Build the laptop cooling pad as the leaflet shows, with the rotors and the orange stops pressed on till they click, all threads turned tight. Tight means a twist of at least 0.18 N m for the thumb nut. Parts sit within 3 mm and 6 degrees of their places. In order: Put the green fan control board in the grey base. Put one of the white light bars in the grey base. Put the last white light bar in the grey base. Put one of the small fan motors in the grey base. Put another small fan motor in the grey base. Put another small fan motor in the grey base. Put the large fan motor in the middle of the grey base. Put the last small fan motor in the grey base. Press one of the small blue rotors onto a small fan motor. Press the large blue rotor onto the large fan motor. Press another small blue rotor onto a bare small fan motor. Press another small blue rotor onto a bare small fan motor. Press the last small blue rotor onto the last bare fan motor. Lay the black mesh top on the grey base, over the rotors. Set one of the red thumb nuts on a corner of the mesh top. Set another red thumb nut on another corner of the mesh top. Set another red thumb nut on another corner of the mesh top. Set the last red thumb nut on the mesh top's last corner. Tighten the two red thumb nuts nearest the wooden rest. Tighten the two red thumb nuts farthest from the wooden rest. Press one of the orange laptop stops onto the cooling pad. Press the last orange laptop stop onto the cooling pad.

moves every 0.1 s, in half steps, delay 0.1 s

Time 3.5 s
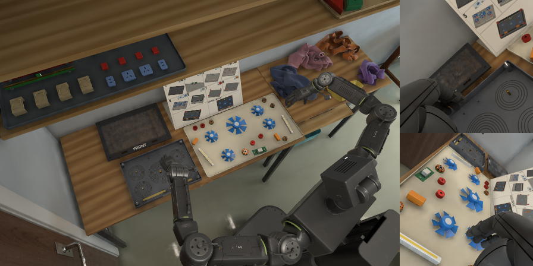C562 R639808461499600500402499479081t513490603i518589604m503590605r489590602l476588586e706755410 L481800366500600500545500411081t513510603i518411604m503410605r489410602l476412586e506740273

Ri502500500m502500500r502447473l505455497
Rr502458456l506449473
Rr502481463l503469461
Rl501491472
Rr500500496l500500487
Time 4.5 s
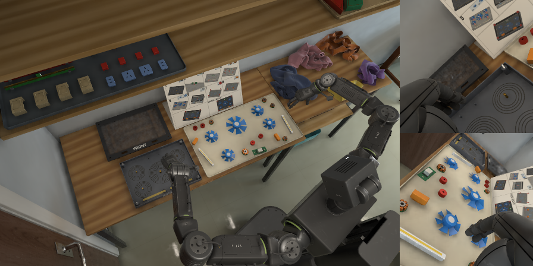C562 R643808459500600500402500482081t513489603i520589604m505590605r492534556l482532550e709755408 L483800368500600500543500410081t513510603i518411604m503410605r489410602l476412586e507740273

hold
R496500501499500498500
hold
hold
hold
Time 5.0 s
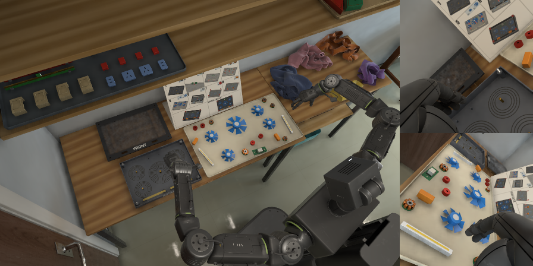C562 R646808458500600500401500483081t513489603i520589604m505590605r492533556l482532550e712755405 L485800369500600500542500409081t513510603i518411604m503410605r489410602l476412586e507740275

hold
hold
hold
R485502486500498500500t500504501i500493501m500496500
R470504470t500510501i500487501m500490500
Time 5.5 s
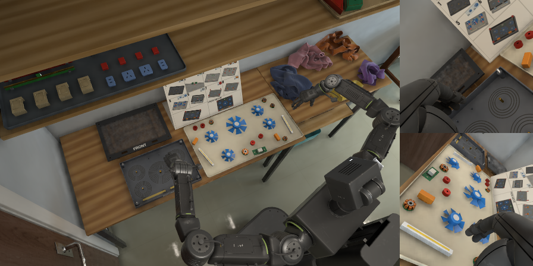C562 R646808458500600500401500483081t513490603i520588604m505589605r492533556l482532550e712755405 L485800369500600500542500409081t513510603i518411604m503410605r489410602l476412586e507740275

R446508449500494500500t500511501i500486500m500488500
R426512433500494500500t500513500i500489500m500488500
R411514421500492500500t500512500i500488500m500488500
R405514417501490502500t500512500i500495500m500488500
R404514413501490502500t500506500i500495500m500490500
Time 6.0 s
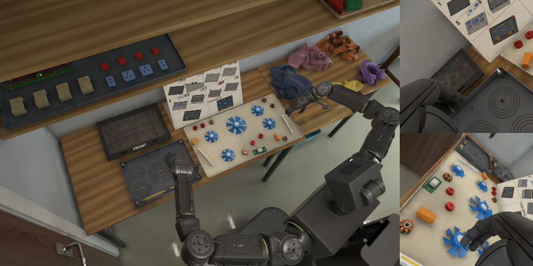C562 R633810447501600500402501479049t513508605i520568605m505571605r492533556l482532550e711755406 L485800369500600500542500409081t513510603i518411604m503410605r489410602l476412586e507740275

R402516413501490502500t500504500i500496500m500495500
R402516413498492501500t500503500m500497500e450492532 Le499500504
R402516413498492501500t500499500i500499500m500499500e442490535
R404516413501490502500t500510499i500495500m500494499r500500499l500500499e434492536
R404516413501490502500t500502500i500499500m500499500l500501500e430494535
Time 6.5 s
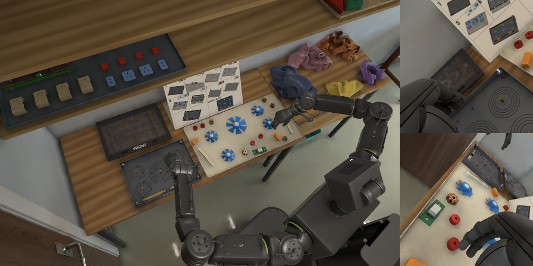C562 R612814429501600500404501472038t513513605i520563605m505563605r492533556l482532550e702755412 L485800369500600500542500409081t513510603i518411604m503410605r489410602l476412586e507740275

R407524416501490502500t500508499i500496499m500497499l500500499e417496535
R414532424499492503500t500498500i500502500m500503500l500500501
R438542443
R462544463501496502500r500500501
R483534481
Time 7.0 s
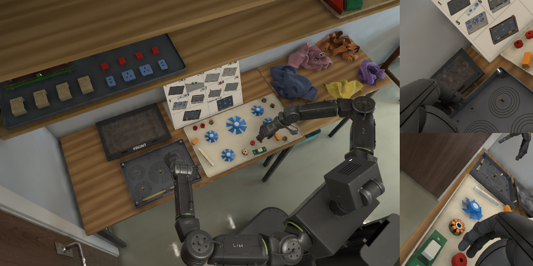C562 R594820414500600500406500467033t513517604i520562605m505563605r492533555l482533550e687754419 L485800369500600500542500409081t513510603i518411604m503410605r489410602l476412586e507740275

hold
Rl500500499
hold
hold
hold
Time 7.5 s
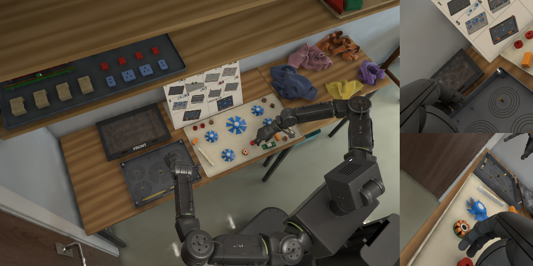C562 R592824412500600500406500466034t513516604i520563605m505563605r492533556l482533550e684756420 L485800369500600500542500409081t513510603i518411604m503410605r489410602l476412586e507740275

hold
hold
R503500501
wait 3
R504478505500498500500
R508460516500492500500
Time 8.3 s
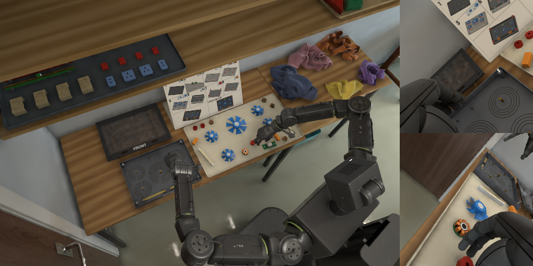C562 R593824413500600500406500466034t513516604i520563605m505563605r492533556l482533550e684756420 L485800369500600500542500409081t513510603i518411604m503410605r489410602l476412586e507740275

R516442545499482498500
R525438572499470498500
R530440593497462499500
R533448601498458501500e482496504
R531458589498464501500e475494507
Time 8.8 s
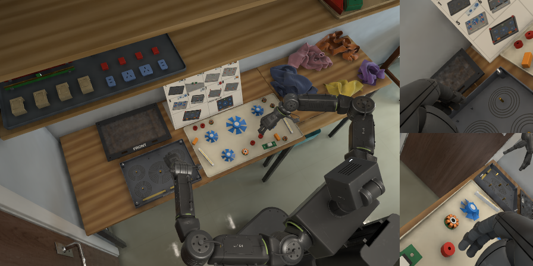C562 R597813426501600500413500450035t513516604i520563605m505563605r492533556l482533550e686754419 L485800369500600500542500409081t513510603i518411604m503410605r489410602l476412586e507740275

R524470568500470500500
R516482539
hold
R503496503
hold
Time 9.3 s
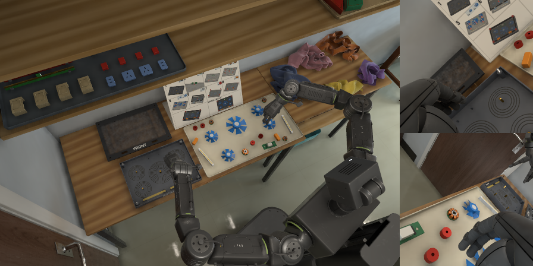C562 R601808437500600499423500436035t513516604i520563605m505563605r492533556l482533550e682754420 L485800369500600500542500409081t513510603i518411604m503410605r489410602l476412586e507740275

hold
hold
R504510488500506500500
R510522475500514500500
R521538457500524500500
R527550444503532501500
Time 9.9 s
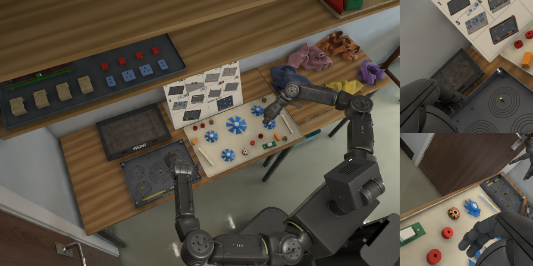C562 R601810435501600500420500440035t513516604i520563605m505563605r492533556l482533550e683754420 L485800369500600500542500409081t513510603i518411604m503410605r489410602l476412586e507740275

R530556434501538502500
R529558431501538502500
R525550438499534503500
R520540453499524503500
R511524471498514501500
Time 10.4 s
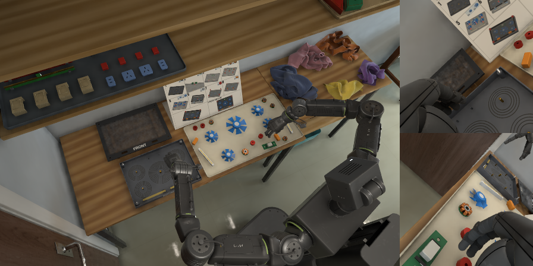C562 R607822422500600500407500463035t513516604i520563605m505563605r492533556l482533550e696757415 L485800369500600500542500409081t513510603i518411604m503410605r489410602l476412586e507740275

R505512485
R502504495500502500500
hold
hold
hold
R496506489
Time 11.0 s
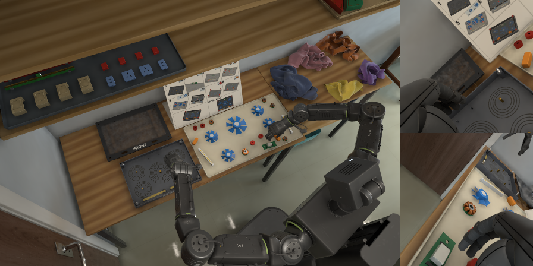C562 R608824420500600500406500467035t513516604i520563605m505563605r492533556l482533550e698758414 L485800369500600500542500409081t513510603i518411604m503410605r489410602l476412586e507740275

R490514478e484498508
R487528469e476502510
R484536467
R490542476
R495538485
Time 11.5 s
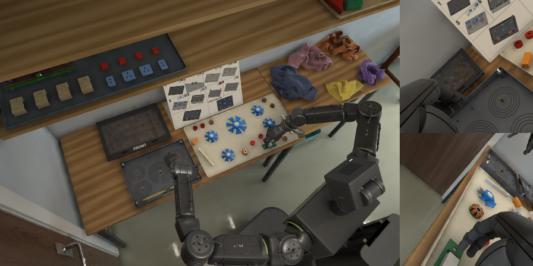C562 R605829415500600500406500467035t513516604i520563605m505563605r492533556l482533550e696758415 L485800369500600500542500409081t513510603i518411604m503410605r489410602l476412586e507740275

R500526494
hold
hold
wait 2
Rt500505500i500495500m500496500
hold
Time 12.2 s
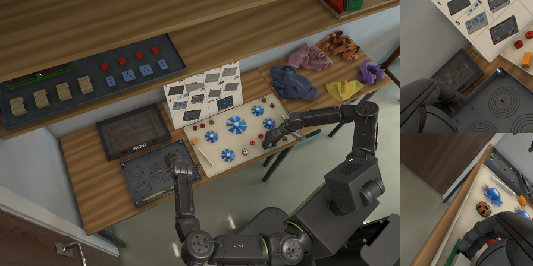C562 R605833414500600500406500467035t513516604i520563605m505563605r492533556l482533550e694760416 L485800369500600500542500409081t513510603i518411604m503410605r489410602l476412586e507740275

Ri500495500m500496500
Rt500504500i500495500m500496500
Ri500495500m500496500
Rt500503500i500494500m500496500
Rt500499500i500500499m500496500
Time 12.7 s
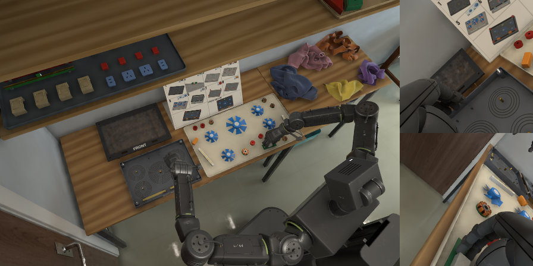C562 R605833414500600500406500467022t513521604i520556606m505557605r492533556l482533550e694760416 L485800369500600500542500409081t513510603i518411604m503410605r489410602l476412586e507740275

Ri500501499m500498500
Rt500506499i500496499m500499500r500500499
Rt501512498i499493499m500498499r500500498l501500498
Rt501514496i499492498m500496498r500500497
Rt501513497i499493498
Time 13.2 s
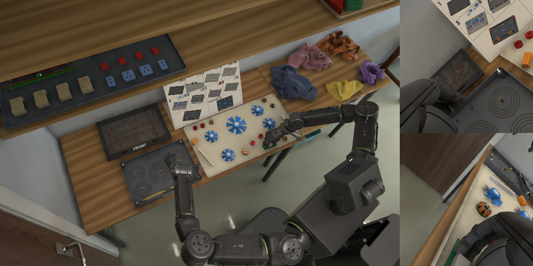C562 R605833414500600500406500467021t513521605i520554605m505555605r492533555l482533549e694760416 L485800369500600500542500409081t513510603i518411604m503410605r489410602l476412586e507740275

R502488499i499492498m500495498r500500498l501500498
R502470499r500500498
R495442504500502500500r500500498l500500498
R481418511
R458414525500504500500t502513497r500500498l500500498
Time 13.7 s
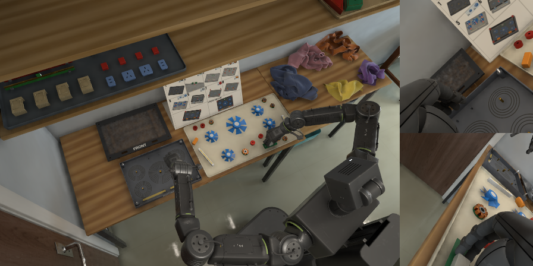C562 R605829414500600500406500467020t512522604i520554605m506555605r492533552l483533546e695758416 L485800369500600500542500409081t513510603i518411604m503410605r489410602l476412586e507740275

R429432546500508500500e436472522
R409458560500510500500r500500498l500501498
R395476569500512500500
R391486570502512499500
R391490570502512499500r500501499l500501499
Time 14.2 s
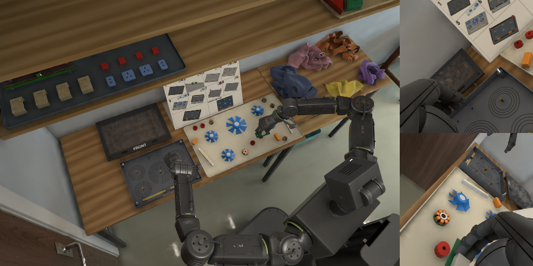C562 R590817424500600499404500472020t512522605i520554606m506555605r492533549l482534544e683754420 L485800369500600500542500409081t513510603i518411604m503410605r489410602l476412586e507740275

R391490570503512501500e382506509
R393492569503512501500e381508504
R404492563503512501500e391508496
R422494550503510501500t503513497r500501499l500501500
R448496533
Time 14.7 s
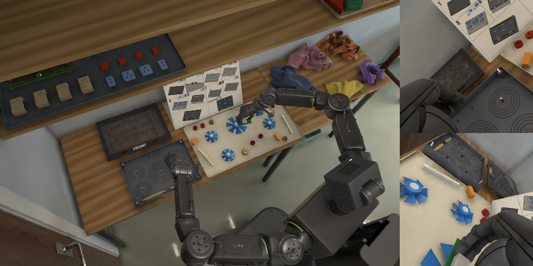C562 R568815439501600499402501480020t512522605i520554606m506555605r492534548l482535543e658755422 L485800369500600500542500409081t513510603i518411604m503410605r489410602l476412586e507740275

R474498517
hold
R501500502501502502500r499501500
R502500499501502502500
hold
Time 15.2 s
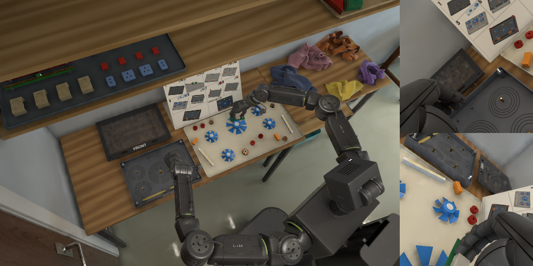C562 R561814444501600500401501483020t513522605i520554606m506555605r492535547l482535543e650756421 L485800369500600500542500409081t513510603i518411604m503410605r489410602l476412586e507740275

hold
hold
B503505503
B508515508
B514526514
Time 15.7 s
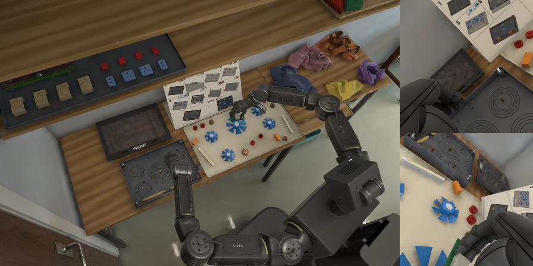C562 R560814444500600500401500483020t513522605i520554606m506555605r491536547l481535543e650757421 L485800368500600500542500409081t513510603i518411604m503410605r489410602l476412586e507740274

B519536520
B523544525
B526551529
B528556531
B529558533
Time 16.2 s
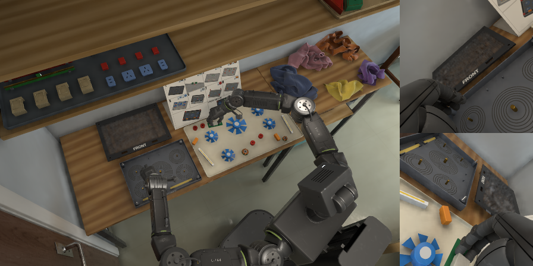C562 R527815432500600500403500476020t513522605i520554606m506555605r491536547l481535543e618757417 L457800351500600500549500413081t513510603i518411604m503410605r489410602l476412586e487740259

B530559533
B529557532
B527553530
B524547527
B520540522
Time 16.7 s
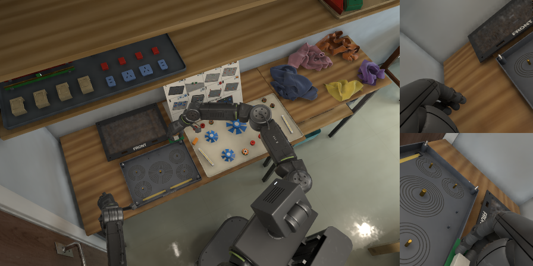C562 R478815409500600500407500464020t513522605i520554606m506555605r491536547l481535543e571756406 L419800321500600500559500419081t513510603i518411604m503410605r489410602l476412586e460740233

B516531517
B511521512
R505498502 B505510506
hold
hold
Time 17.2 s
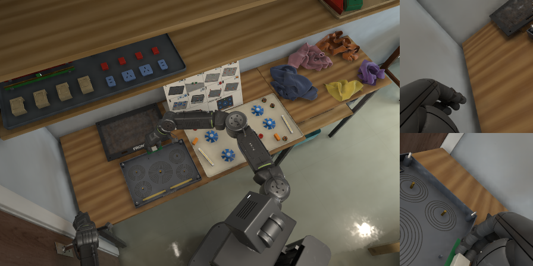C562 R456815396500600500409500459020t513522605i520554606m506555605r491536547l481535543e550756398 L402800304500600501564500423081t513510603i518411604m503410605r489410602l476412586e448740219

hold
hold
Rt501513496i498491497m499496499
hold
hold
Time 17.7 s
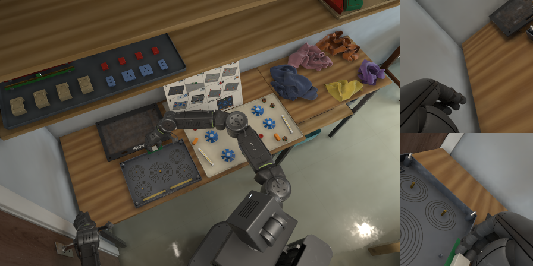C562 R456814397500600500409500459020t513522605i520554606m505555605r491536547l481535543e549757398 L402800305500600500564500423081t513510603i518411604m503410605r489410602l476412586e448740220

R501510496
R494526489500498500500
R493548487
R494562489
R498560494
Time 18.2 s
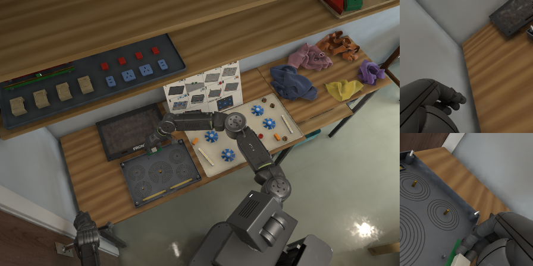C562 R456818396500600500409500458019t513522604i520554605m505555605r491536547l481535543e548759397 L402800305500600500564500423081t513510603i518411604m503410605r489410602l476412586e448740220

R501550496
R504530499
R504514499
hold
hold
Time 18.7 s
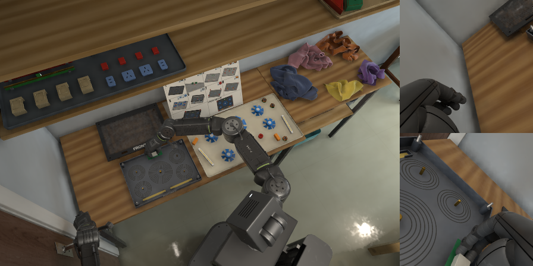C562 R455828395500600500409500458019t513522604i520554605m505555605r491536547l481535543e546764396 L402800305500600500564500423081t513510603i518411604m503410605r489410602l476412586e448740220

hold
R499498496499502503500
R495500493498502505500
R495502493
R499506496
R501508497
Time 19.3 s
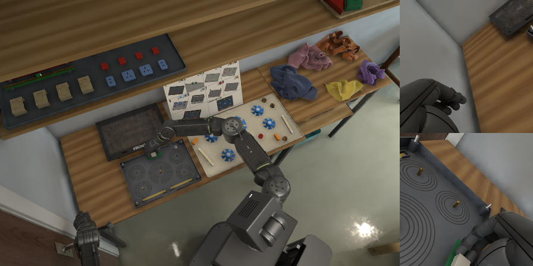C562 R454828394498600499409498459019t513522604i520554605m505555605r491536547l481535543e546765396 L402800305500600500564500423081t513510603i518411604m503410605r489410602l476412586e448740220

R502512499t501512497
R502514499
R502516499
R501514497
R502512499
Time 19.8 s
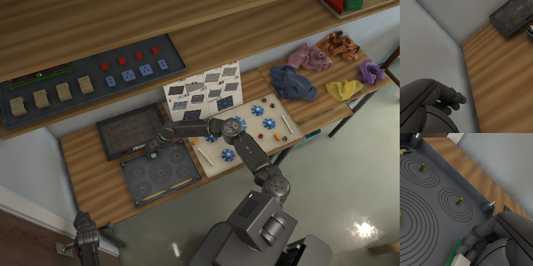C562 R454831394498600499409498459020t512522604i520554605m505555605r491536547l481535543e546767395 L402800305500600500564500423081t513510603i518411604m503410605r489410602l476412586e448740220

hold
hold
R502500499
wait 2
Rt501506499i500496499m500498500
Rt500501500i500500501m500500501
Rt500499500i500501500m500501500
Rt500499500i500502500m500502500
Rt500498499i500502499m500503499
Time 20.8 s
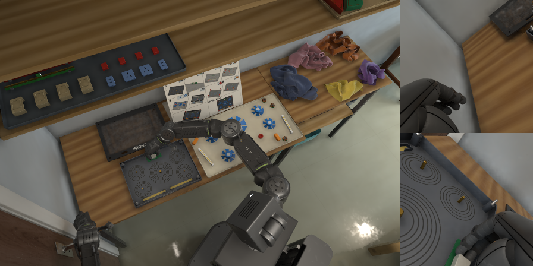C562 R454833394498600499409498459022t512520605i520555606m505556606r491536547l481535543e545768395 L402800305500600500564500423081t513510603i518411604m503410605r489410602l476412586e448740220

Rt500497500i500503500m500503500
Rt500495500i500505500m500504500r500500501l501498502
Rt501496500r500499505l500499502
Rl500498504
Rr500499502l500499503
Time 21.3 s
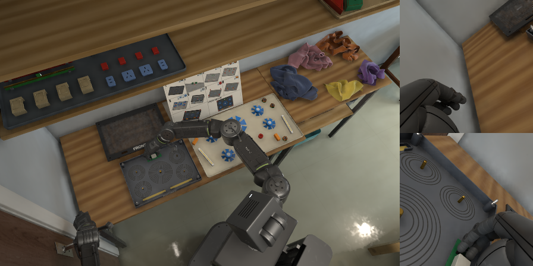C562 R454833394498600499409498459030t512518604i520560606m505561605r491535550l482534545e545768395 L402800305500600500564500423081t513510603i518411604m503410605r489410602l476412586e448740220

R504486499r500500502e498488501
R504466499t500497501l501500501e501476504
R515440501t500497501m501500500l501500501e515462514
R535416503500496500500t500501501r500500502l500500501e536454524
R567418509500492500500t500502500l500500501e569454533
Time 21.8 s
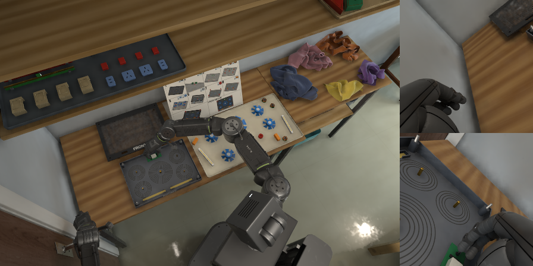C562 R455827394498600499409498459033t513515605i520561606m505561605r491534553l482533548e546764396 L402800305500600500564500423081t513510603i518411604m503410605r489410602l476412586e448740220

R602440513499488498500l500500501e592466538
R627468517499486498500r500500501l500500501e614478536
R638488520499484498500t500501500
R643496520499482498500r500499501l501500501
R643498520499482498500
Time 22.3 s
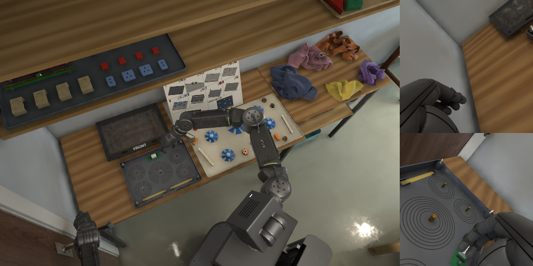C562 R477817397498600500413498451031t513517605i520561606m506561605r491534555l482533549e567757403 L403800305500600500564500423081t513510603i518411604m503410605r489410602l476412586e448740220

R642500518499482498500
R642500518499482498500
R640504519501482497500
R638510520501484496500
R618524516499486496500
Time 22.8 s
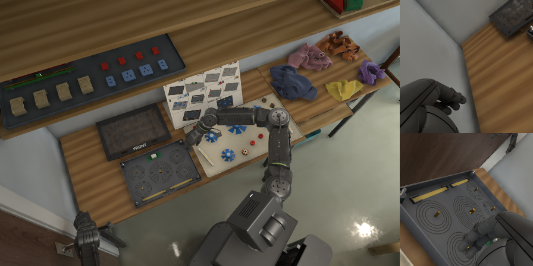C562 R507817401498600500420499441031t513518605i520561606m506561605r491533556l482533550e594758404 L403800305500600500564500423081t513510603i518411604m503410605r489410602l476412586e448740220

R586538510499490498500
R550538504499492498500
R523526500
hold
hold
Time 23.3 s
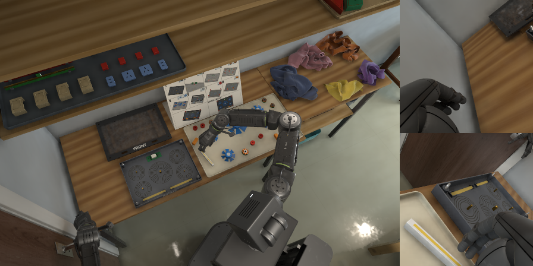C562 R521824403499600500424499436031t513518605i520561606m506561605r491533556l482533550e606760401 L403800305500600500564500423081t513510603i518411604m503410605r489410602l476412586e448740220

hold
R499504485500502500500t500503500i500496500m500497500e497492503
R499510473500504500500t500505499i500497499m500497499
R499524456t501515497i499493499m499493498r500500498l500500499
R500534451500504500500t500504499i500498499m500498499r500500499l500499500
R501542461500504500500t501511497i499494499m500495499r500501498l500500499
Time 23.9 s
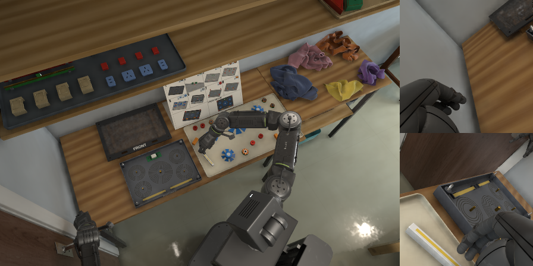C562 R521826400500600500423500437020t513524604i520557605m505557604r491533555l482533550e606759401 L403800305500600500564500423081t513510603i518411604m503410605r489410602l476412586e448740220

R501540478t499494501i501502500m500502501r500500501l500500501
R501528491i501503501
R501514497500500500500t499492502
hold
hold
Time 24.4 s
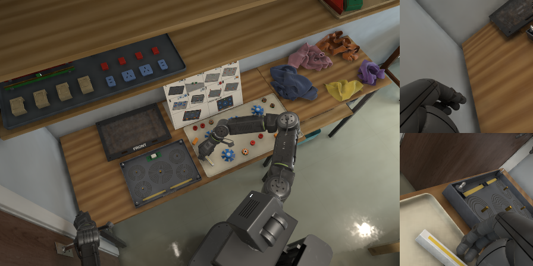C562 R521833395500600500422500438021t513523604i520557605m505557605r491533556l482533550e605760401 L402800305500600500564500423081t513510603i518411604m503410605r489410602l476412586e448740220

hold
Rt500506500i500495500m500496500
hold
Ri500495500m500496500
Rt500504500i500495500m500496500
Rt500504500i500495500m500496500
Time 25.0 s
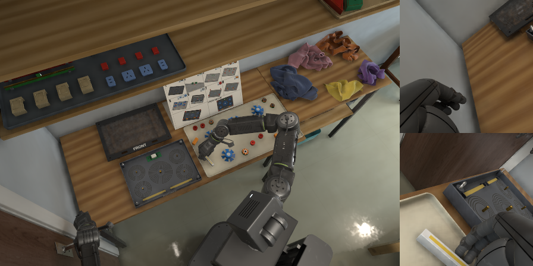C562 R521833395500600500422500438014t512527604i520552605m505553605r491533556l482533550e605761401 L403800305500600500564500423081t513510603i518411604m503410605r489410602l476412586e448740220

Rt500504500i500494500m500495500
Rt500501500i499497500m500495500
Rm500499500
Rt501507498i499497499m500499499r500500499l500500499
Rt501511497i499496498m500498498r500500497l501500498
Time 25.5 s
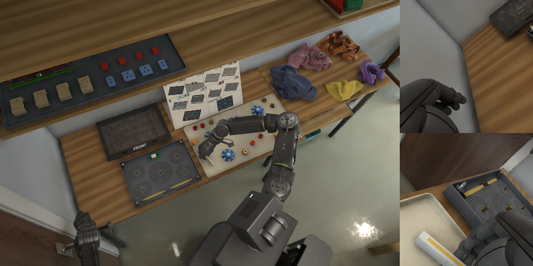C562 R521833395500600500422500438008t512528605i520548606m505549606r491533556l482533550e605761401 L403800305500600500564500423081t513510603i518411604m503410605r489410602l476412586e448740220

R501488497t501510497
R501468497i499495498m500497498l501500498
R495442493500506500500m500496499r500500498l500500498
R484420484500514500500r500500498l500500498
R469420473500526500500r500500498l500500498
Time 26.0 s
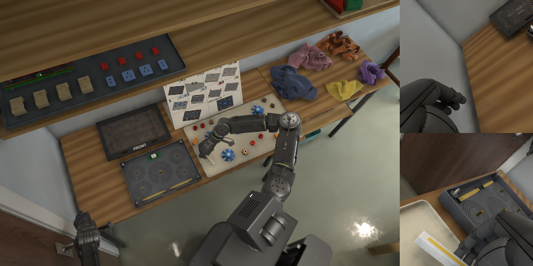C562 R520827394500600500420500439006t512530604i520548606m506549605r492533552l482533547e606760400 L403800305500600500564500423081t513510603i518411604m503410605r489410602l476412586e448740220

R455440463500536500500
R448464455498544501500m499496498r500501498l500501498
R445482451499546503500
R444492450499548503500
R445496451501548502500
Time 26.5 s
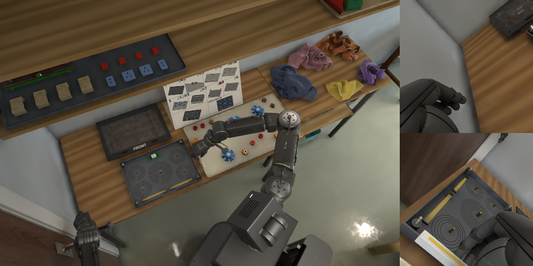C562 R510817386500600500407500464006t512530604i520548606m505549605r492534549l482534544e604757401 L402800305500600500564500423081t513510603i518411604m503410605r489410602l476412586e448740220

R445498451500548500500r500501499l500501499
R445498451500548500500
R444498450499548503500e424498512
R444498450499548503500
R444498450499548503500
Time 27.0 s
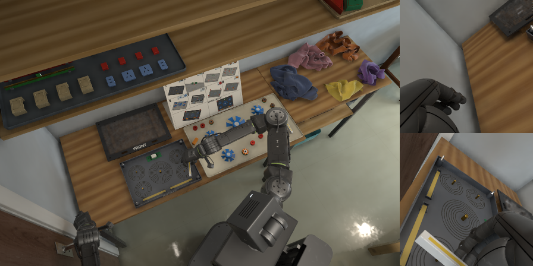C562 R498817376501600500400501498006t512530604i520548606m505549605r492535548l482535543e592757404 L402800305500600500564500423081t513510603i518411604m503410605r489410602l476412586e448740220

R445498451501550502500
R445498451501550502500
R443498452501548502500
R445498451501548502500
R445498451501548502500e384496473
